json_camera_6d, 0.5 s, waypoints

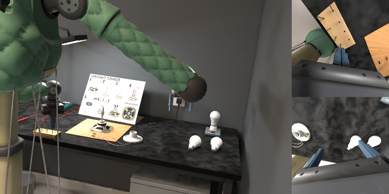R 194 69 1752, -8 97 23, 97 2 26, 110. L -505 158 1692, -8 97 23, 86 -5 51, 1. Base. Camera 659, 8 -97 -23
{"right": {"position": [0.194, 0.069, 1.752], "rotation": [-0.248, -0.247, 0.937, 0.965, 0.019, 0.261], "gripper": 0.110}, "left": {"position": [-0.505, 0.158, 1.692], "rotation": [-0.507, -0.241, 0.828, 0.858, -0.052, 0.511], "gripper": 0.001}, "base": [0.000, 0.000, 0.000]}

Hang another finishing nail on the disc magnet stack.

{"right": {"position": [0.194, 0.069, 1.752], "rotation": [-0.248, -0.247, 0.937, 0.965, 0.019, 0.261], "gripper": 0.110}, "left": {"position": [-0.448, 0.100, 1.707], "rotation": [-0.507, -0.248, 0.826, 0.858, -0.048, 0.512], "gripper": 0.000}, "base": [0.000, 0.000, 0.000]}
